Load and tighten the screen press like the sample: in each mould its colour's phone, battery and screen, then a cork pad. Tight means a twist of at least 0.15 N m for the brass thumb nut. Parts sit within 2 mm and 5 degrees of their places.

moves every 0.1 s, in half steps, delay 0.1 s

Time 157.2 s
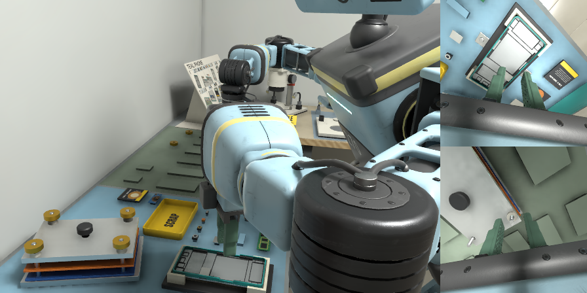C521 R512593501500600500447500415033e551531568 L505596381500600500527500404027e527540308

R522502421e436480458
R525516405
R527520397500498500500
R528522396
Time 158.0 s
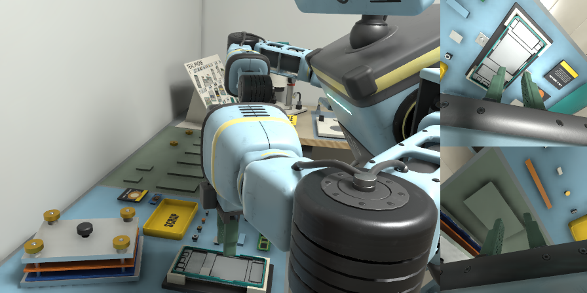C521 R523599460500600500448500414033e518528538 L505596381500600500527500404027e527541308

R527522397
R529522400
R528520402e474514388
R526518408497498501500
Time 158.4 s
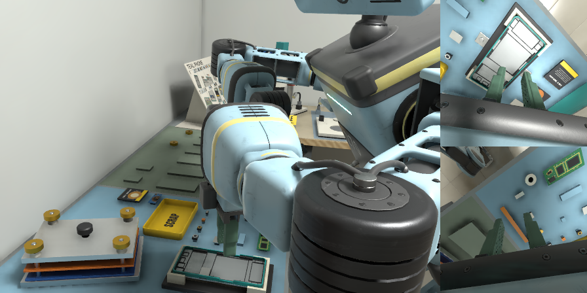C521 R530603438500600501449501414033e507531512 L505596381500600500527500404027e527541308

R517518434
R512516464
R503512484500500500500
R499510496
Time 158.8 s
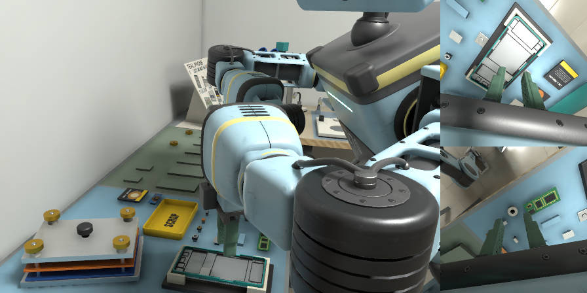C521 R533607425500600500450500414033e505534495 L505596381500600500527500404027e527540308

hold
hold
hold
R503516503
R505532504
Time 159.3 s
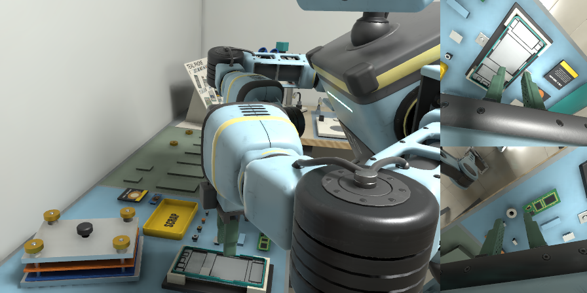C521 R533608425500600500450500414033e505536494 L505596381500600500527500404027e527540308

R503534503
R499528502
R500518500
R500512500
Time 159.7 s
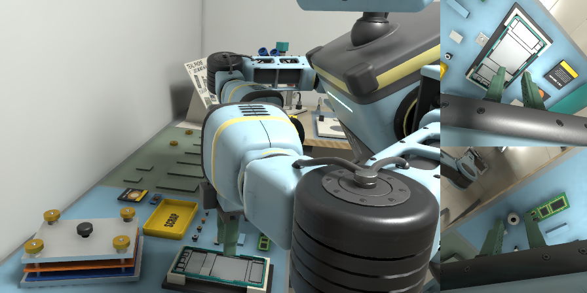C521 R534614426500600500450500414033e505539494 L505596381500600500527500404027e527540308

hold
hold
R498502499500500500480
hold
